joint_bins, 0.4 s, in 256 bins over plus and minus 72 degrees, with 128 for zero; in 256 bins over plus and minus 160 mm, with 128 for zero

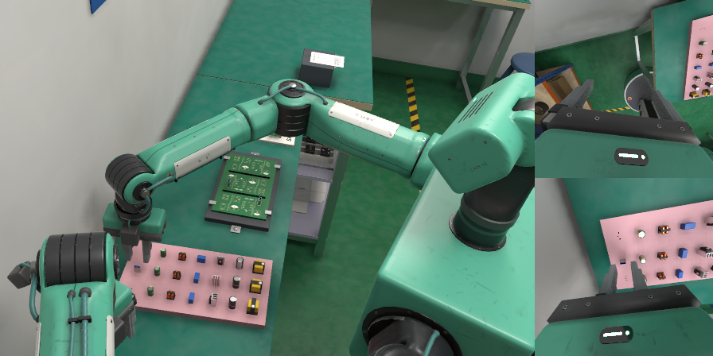R joints 91 2 -96 73 -87 85 135, 612 100 65, -1 0 -100, -90 -43 1, 26. L joints 108 75 -88 122 104 -104 49, 439 377 223, 0 0 -100, 0 -100 0, 110. Torso joints 543. Camera 109 632 915, 31 -69 -65, -86 -49 11

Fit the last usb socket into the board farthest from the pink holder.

128 127 128 127 128 128 129 60 128 128 128 128 128 128 128 255 128
